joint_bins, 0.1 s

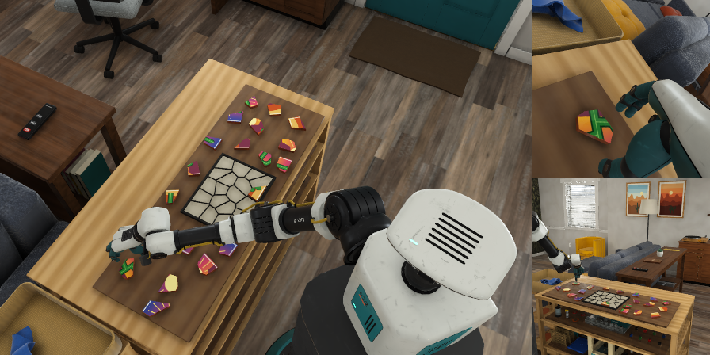R joints 16 30 66 21 -48 13, 505 -509 77, 2 1 -100, 93 -36 2, 65, tips 15 7 125, 24 86 126, 6 87 125, -10 40 66, -22 39 60. Torso joints 449. Base. Camera 359 170 1428, -21 -50 -84, -93 37 2

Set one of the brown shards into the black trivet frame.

136 121 114 111 131 145 174 128 128 128 128 128 128 128 128 128 128 128 128 128 128 128 128 128 128 128
